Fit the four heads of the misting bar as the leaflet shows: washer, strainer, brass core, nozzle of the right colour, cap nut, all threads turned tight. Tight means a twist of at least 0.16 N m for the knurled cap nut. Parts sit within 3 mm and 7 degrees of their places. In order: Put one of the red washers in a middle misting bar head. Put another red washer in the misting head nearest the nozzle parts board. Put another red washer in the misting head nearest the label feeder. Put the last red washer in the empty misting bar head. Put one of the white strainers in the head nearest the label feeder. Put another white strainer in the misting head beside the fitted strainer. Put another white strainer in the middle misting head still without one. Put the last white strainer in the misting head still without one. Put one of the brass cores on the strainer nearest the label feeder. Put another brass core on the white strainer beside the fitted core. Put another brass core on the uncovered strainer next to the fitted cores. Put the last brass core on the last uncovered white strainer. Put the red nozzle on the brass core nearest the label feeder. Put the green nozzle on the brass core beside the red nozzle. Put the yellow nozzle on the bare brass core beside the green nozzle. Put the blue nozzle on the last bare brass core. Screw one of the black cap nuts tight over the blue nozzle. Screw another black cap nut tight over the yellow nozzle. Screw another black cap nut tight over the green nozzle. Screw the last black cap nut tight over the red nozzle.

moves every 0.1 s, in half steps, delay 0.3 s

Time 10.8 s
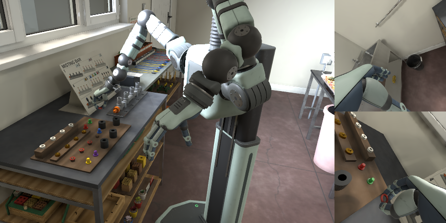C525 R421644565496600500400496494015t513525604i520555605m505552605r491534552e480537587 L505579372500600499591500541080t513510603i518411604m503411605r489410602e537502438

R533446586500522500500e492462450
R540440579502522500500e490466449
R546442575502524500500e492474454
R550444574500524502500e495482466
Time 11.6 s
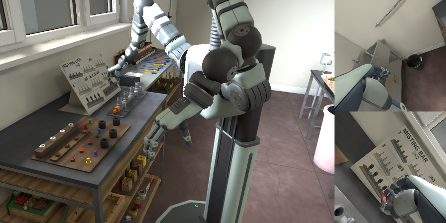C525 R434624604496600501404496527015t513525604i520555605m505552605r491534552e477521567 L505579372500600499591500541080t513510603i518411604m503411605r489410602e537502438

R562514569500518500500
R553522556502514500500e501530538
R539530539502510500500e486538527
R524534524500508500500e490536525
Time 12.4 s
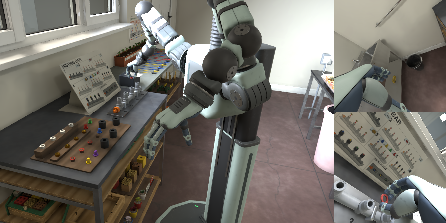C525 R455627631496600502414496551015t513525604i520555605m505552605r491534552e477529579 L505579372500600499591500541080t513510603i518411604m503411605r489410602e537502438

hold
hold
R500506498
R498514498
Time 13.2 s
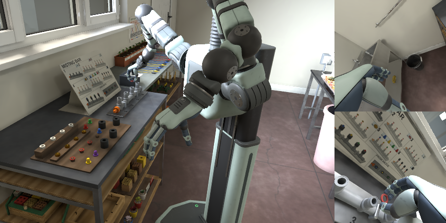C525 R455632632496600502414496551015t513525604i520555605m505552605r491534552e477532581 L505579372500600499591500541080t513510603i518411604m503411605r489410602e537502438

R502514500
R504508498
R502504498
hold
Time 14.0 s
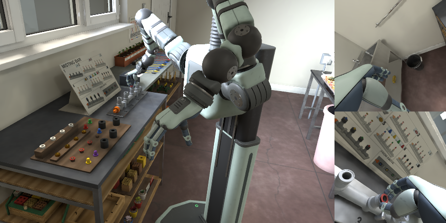C525 R454640631496600502414496551015t513525604i520555605m505552605r491534552e477537584 L505579372500600499591500541080t513510603i518411604m503411605r489410602e537502438

Rt500499500i500501500m500501500
R504498498t500499500
Rt500498500i500501500m500502500
Ri500502500m500502500
Rt500495500i500505500m500506500
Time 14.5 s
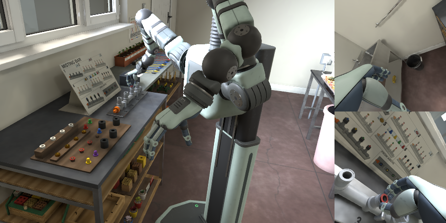C525 R454640632497600502413496550016t513525604i520555605m505552605r491534552e477538585 L505579372500600499591500541080t513510603i518411604m503411605r489410602e537502438

R502498500t500493500i500507500m500509500r500500502
Ri500505500
Rr500500503
R502496498t500499500i499499500m500500501
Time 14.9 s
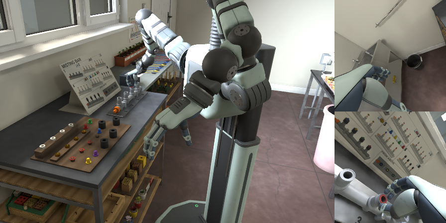C525 R454639631497600502413496550021t513522604i520558605m505555605r491534552e477537585 L505579372500600499591500541080t513510603i518411604m503411605r489410602e537502438

R502484498m500499500
R502470494t500501500
R496460474500494500500
R490458449500490500500
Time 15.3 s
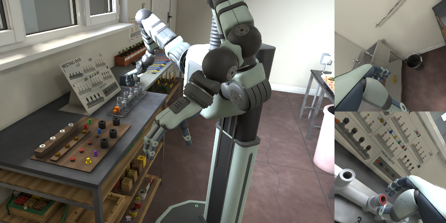C525 R454639631496600502413496550033t512517604i520562605m505562605r491534555e477537585 L505579372500600499591500541080t513510603i518411604m503411605r489410602e537502438

R484474423500486502500
R478492405500482500500
R478502399500480500500
R478504397500478500500
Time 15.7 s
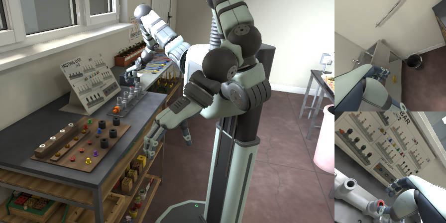C525 R453632626496600502412496547031t512518604i520561605m505561605r491534555e476531579 L505579372500600499591500541080t513510603i518411604m503411605r489410602e537502438

R478504397500480500500
R478504397500480500500
R478504397498480500500
R478506397498480500500
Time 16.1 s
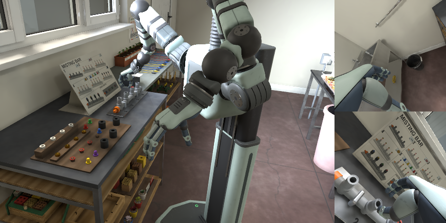C525 R448632604496600502406496533031t512518604i520561605m505561605r491534555e473526569 L505579372500600499591500541080t513510603i518411604m503411605r489410602e537502438

R478506397500480500500
R478508399500480500500
R478510397498480500500
R478512397498480500500
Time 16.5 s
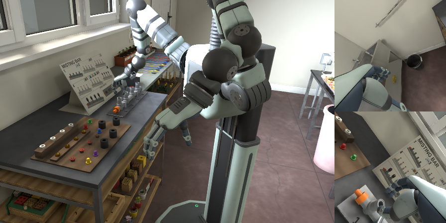C525 R442633581496600501402496518031t512518604i520561605m505561605r491534555e469524559 L505579372500600499591500541080t513510603i518411604m503411605r489410602e537502438

R478512399500480500500
R478512399500480500500
R476512400500480502500
R476514400498480502500
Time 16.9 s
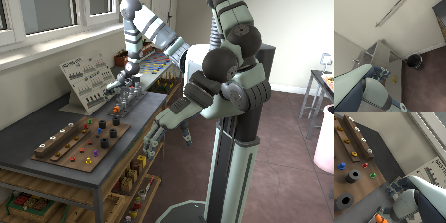C525 R437636558496600500400496502031t512518604i520561605m505561605r491534555e465524544 L505579372500600499591500541080t513510603i518411604m503411605r489410602e537502439

R478514399498480500500
R478514399500480500500
R478514401500480500500
R478514401500480500500
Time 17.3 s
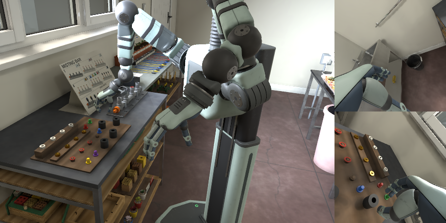C525 R431639535495600500401495487031t513518604i520561605m505561605r491534555e464527526 L505579372500600499591500541080t513510603i518411604m503411605r489410602e537502439

R481514411500482500500
R482514425500486500500e512522451
R488524447498490500500e501530464
R493532468498494502500e490534481
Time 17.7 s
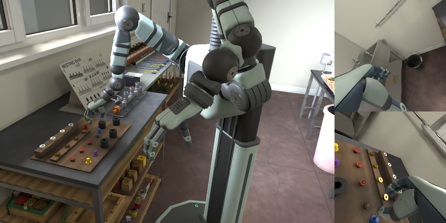C525 R426643513496600499404496472031t512518604i520561605m505561605r491534555e467530509 L505579372500600499591500541080t513510603i518411604m503411605r489410602e537502439

R497528486500496502500e489528491
R500520496e492520495
R502510502e494512498
R502502502e498506500
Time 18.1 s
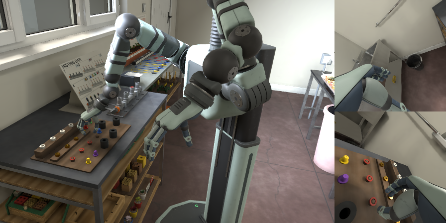C525 R423648500496600498407496464031t513518604i520561605m505561605r491534555e467536501 L505579372500600499591500541080t513510603i518411604m503411605r489410602e537502439

Re500502500
hold
hold
hold
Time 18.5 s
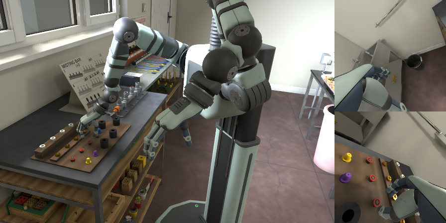C525 R423651500496600499407496463031t513518604i520561605m505561605r491534555e466539500 L505579372500600499591500541080t513510603i518411604m503411605r489410602e537502439

R500500504
hold
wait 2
R504508502
R504518502
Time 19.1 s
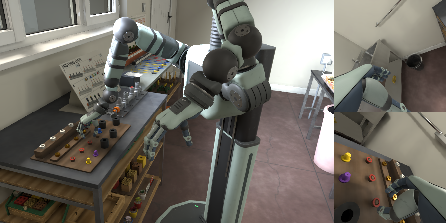C525 R423651500496600499407496463031t513518604i520561605m505561605r491534555e466539500 L505579372500600499591500541080t513510603i518411604m503411605r489410602e537502439

R504524500
R504526500
R502520502
R502512502
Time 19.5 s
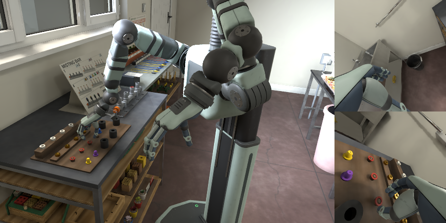C525 R423654500496600499407495463031t513518604i520561605m505561605r491534555e465541500 L505579372500600499591500541080t513510603i518411604m503411605r489410602e537502439

hold
hold
hold
Rt500503500i500496500m500497500
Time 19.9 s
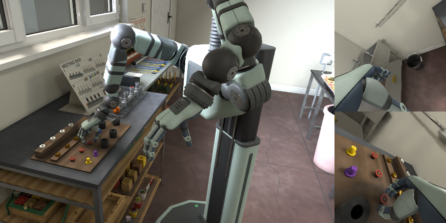C525 R423658500496600499407496463031t513518604i520561605m505561605r491534555e463545500 L505579372500600499591500541080t513510603i518411604m503411605r489410602e537502439

Rt500506500i500493500m500493500
Rt500509500i500495500m500495500
Rt500504500i500495500m500495500
Rt500503500i500495500m500495500
Rt500500499i500499500m500499500
Rt500502499r500500499
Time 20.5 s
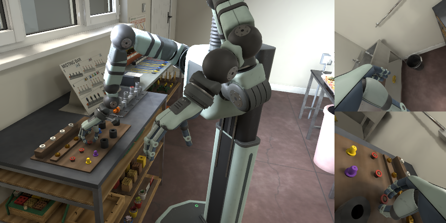C525 R424658500496600499407495463020t513523604i520556605m505556605r491534555e463545500 L505579372500600499591500541080t513510603i518411604m503411605r489410602e537502439

Rt500504499i500499499m500500499r500500498
hold
Ri500497500r500500498
Ri500497500m500499500
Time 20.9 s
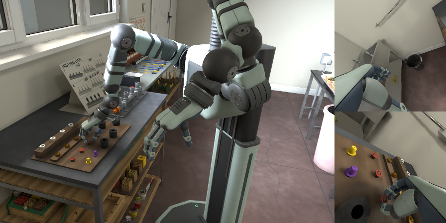C525 R424658500496600499407495463017t513524604i520554606m505554605r491534555e463545500 L505579372500600499591500541080t513510603i518411604m503411605r489410602e537502439

Rt501502500
hold
hold
hold
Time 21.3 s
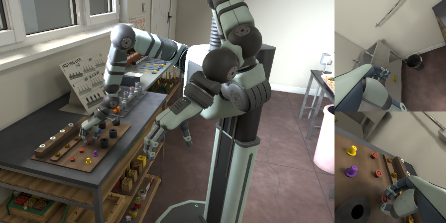C525 R424658500496600499407495463016t512525604i520554606m505554605r491534553e463545500 L505579372500600499591500541080t513510603i518411604m503411605r489410602e537502439

R502492500
R502480500
R505462512500502500500
R508444529500506500500
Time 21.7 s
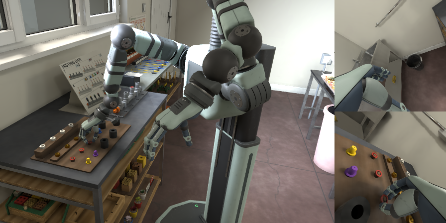C525 R424658500496600499407495463016t513525604i520554606m505553605r491534553e463545500 L505579372500600499591500541080t513510603i518411604m503411605r489410602e537502439

R514446555500510500500
R521460583500516500500
R524474598498518500500
R524480602500518500500
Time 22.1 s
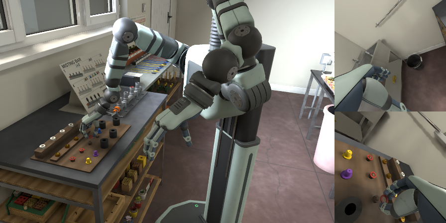C525 R424650502496600499406496465016t513525604i520553606m505553605r491534553e466538502 L505579372500600499591500541080t513510603i518411604m503411605r489410602e537502439

R526480604500520498500
R526478600500520500500e488484577
R528478600500518500500e492486581
R528478602500518500500
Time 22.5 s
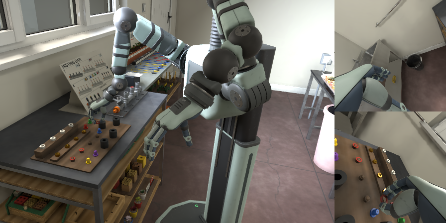C525 R429643523495600499403495477016t513525604i520553606m505553605r491534553e464531515 L505579372500600499591500541080t513510603i518411604m503411605r489410602e537502439

R526480602500518500500
R526480600500518500500
R526482600500520500500
R528482602500520500500
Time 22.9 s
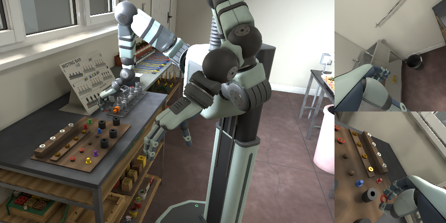C525 R434638545495600500400495492016t513525604i520553606m505553605r491534553e462527534 L505579372500600499591500541080t513510603i518411604m503411605r489410602e537502438

R528482600502518500500
R526484600502518500500t500502500m500499500
R526486602500520500500t499500500r500500503
R528486602500520500500t500501500i500499500
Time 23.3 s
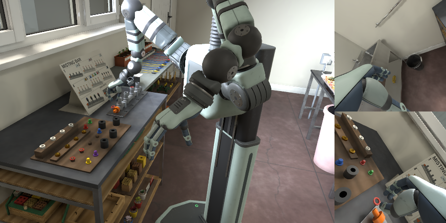C525 R440635568496600500400496507013t513527604i520552605m505553605r491534553e467524553 L505579372500600499591500541080t513510603i518411604m503411605r489410602e537502438

R528488602500520500500t500501500i500498500r500500501
R526490600502520500500t500499500i500499500m500501500r500500501
R526490600502520500500t500501500i500499500m500499500r500500499
R528490600500518500500t500499500i500501500r500500501
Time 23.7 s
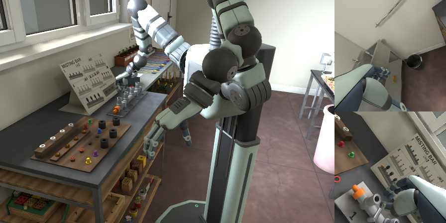C525 R445632591496600501402496521012t513528604i520551605m505552605r491534555e472524564 L505579372500600499591500541080t513510603i518411604m503411605r489410602e537502438

R528490600500518500500
R526490600502520502500
R526490600502520502500
R528490600500520500500
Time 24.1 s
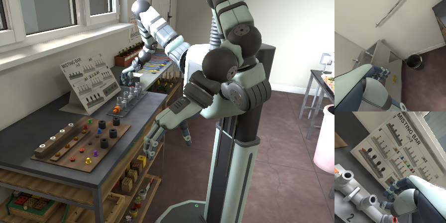C525 R451630613496600501407496535010t513528604i520550605m505552605r491534555e475527574 L505579372500600499591500541080t513510603i518411604m503411605r489410602e537502438

R525492592500518500500
R523492584502516500500e506534530
R520500569502512500500e500540526
R514516547502510500500
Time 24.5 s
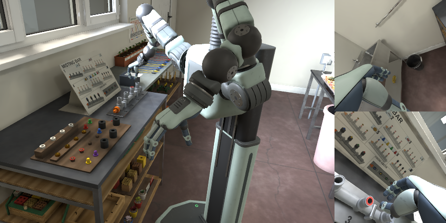C525 R456628636496600502413496549011t513527604i520551605m505551605r491534556e479532583 L505579372500600499591500541080t513510603i518411604m503411605r489410602e537502438

R510524529
R507520513
R504512502
R502506498
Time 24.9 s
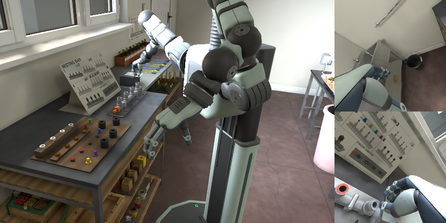C525 R460629652497600502418496558011t513527604i520551605m505551605r491534556e480540589 L505579372500600499591500541080t513510603i518411604m503411605r489410602e537502438

hold
hold
hold
hold
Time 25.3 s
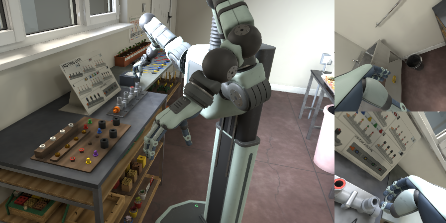C525 R461633653497600503419496558011t513527604i520551605m505551605r491534556e481543591 L505579372500600499591500541080t513510603i518411604m503411605r489410602e537502438

hold
R502496498
hold
hold
R502498498
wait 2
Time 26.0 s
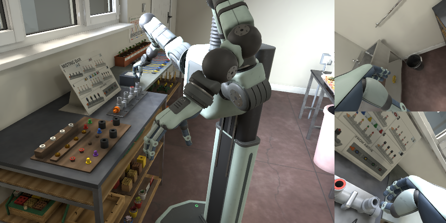C525 R460633653497600503419496558011t513527604i520551605m505551605r491534556e481543591 L505579372500600499591500541080t513510603i518411604m503411605r489410602e537502438

Rt500496501i500506501m500497498
Rt499485503i499516503m499489488
Rt500476502i496528501m499485473
Rt500470499i495527499m500490466
Rt501477497i495517497m501497474
Rt500484497i496512497m501500486
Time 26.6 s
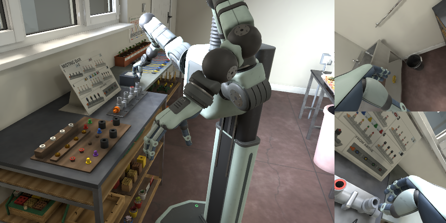C525 R460633653497600503419496558021t512519606i520562608m505543597r491534556e481542591 L505579372500600499591500541080t513510603i518411604m503411605r489410602e537502438

Rm500499495
Rm500500496
hold
hold
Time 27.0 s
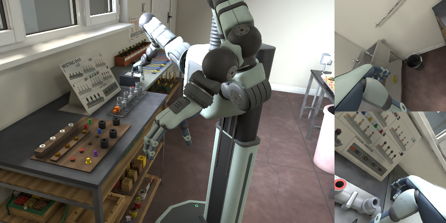C525 R460633653497600503419496558057t513492604i514586605m505536566r491534556e481542591 L505579372500600499591500541080t513510603i518411604m503411605r489410602e537502438

hold
Re506496504
Re517488507
Re523484508
Re525484508
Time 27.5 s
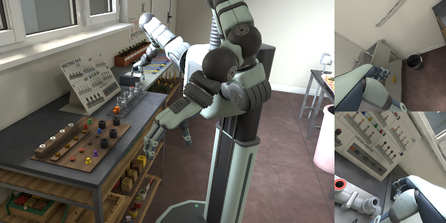C525 R460633653497600503419496558060t512490603i513588604m505537563r491534556e481542591 L505579372500600499591500541080t513510603i518411604m503411605r489410602e537502438

hold
hold
R502500498
hold
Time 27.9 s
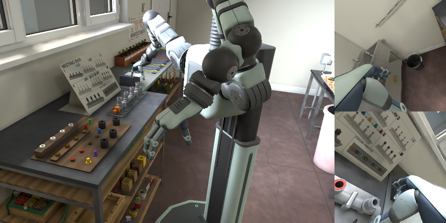C525 R460632653496600503419496558060t512490603i513588604m505537563r491534556e485539592 L505579372500600499591500541080t513510603i518411604m503411605r489410602e537502438

hold
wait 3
R499494488t500507501i500494501
R496490474500498500500t500510499i499490498
R490490455500494500500t500512494i500488493e474488474
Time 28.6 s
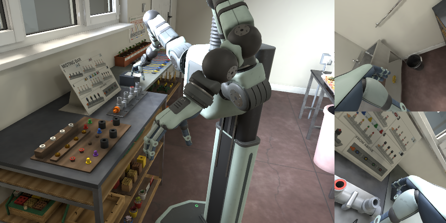C525 R460633653497600503419496558060t512490603i513588604m505537563r491534556e486539592 L505579372500600499591500541080t513510603i518411604m503411605r489410602e537502438

R485496435498492500500t500512489i500489489e457492461
R481500417500490500500t500511488i500491489e460484455
R478500405500488500500t500510492i500491493
R478500403498488500500t501510496i501491497
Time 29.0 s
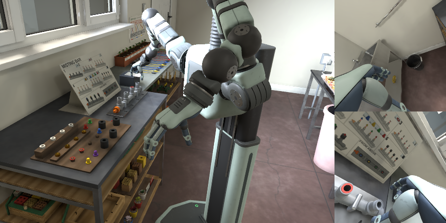C525 R459632648497600503418496557045t513500603i513577602m505537563r491534556e483537589 L505579372500600499591500541080t513510603i518411604m503411605r489410602e537502438

R478502403498488498500t499500500i500500499m500500499r500500499
R476502402498486498500t500502499i500498499m500500498r500500498
R476500404498486498500t500501499i500497500m501500500r501500500
R476500404498488498500t501504499m500500501r500500501
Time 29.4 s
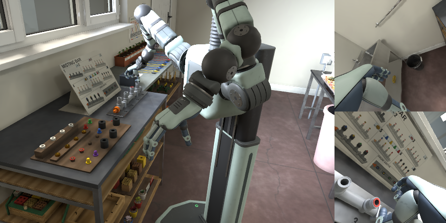C525 R454632628497600502413496549026t513513591i513565592m505537563r491534556e476532579 L505579372500600499591500541080t513510603i518411604m503411605r489410602e537502438

R478502401500488498500t501500500i500499500m500500501r500500501
R478504401500488500500t500501500i500499500m500500499r500500499e490482455
R476506404498488500500t500501500m499500500r500499500e493484458
R476512404498486498500t500500499i500498500m499500500r500500499
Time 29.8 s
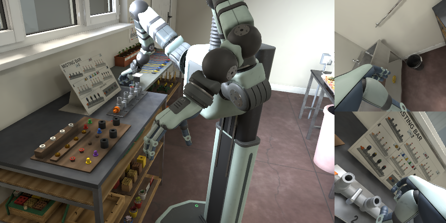C525 R448633606498600501409498541022t513515590i514562591m506537562r492534555e472527568 L505579372500600499591500541080t513510603i518411604m503411605r489410602e537502438

R478520405500488498500t500501500i500498500m500500499
R479530411500490500500i500499500m501500500r500501500
R482542419498490500500t500502500i500501500r500500501
R485548433498490500500m500500501
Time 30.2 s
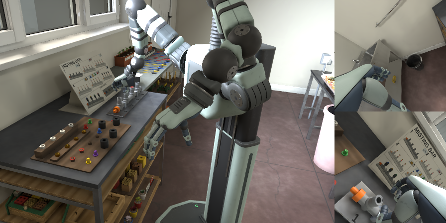C525 R443635584499600500405499531020t513516590i514561591m505537562r492533555e469524557 L505579372500600499591500541080t513510603i518411604m503411605r489410602e537502438

R488548449500492500500
R493544466500496500500
R496538478500498500500
R499528488500498500500
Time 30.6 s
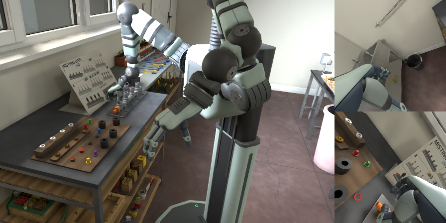C525 R438644566500600500403500524019t513518590i514561591m505537562r492534555e461530547 L505579372500600499591500541080t513510603i518411604m503411605r489410602e537502438

R502518496
hold
R502500500
hold
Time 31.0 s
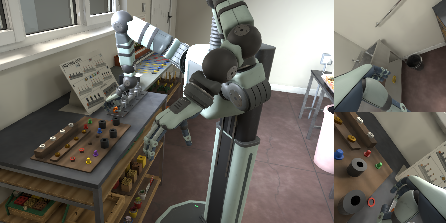C525 R437653561500600500402500521018t514518590i514561591m505537562r492534556e456538543 L505579372500600499591500541080t513510603i518411604m503411605r489410602e537502438

hold
R502508500
R504520498
R504530496
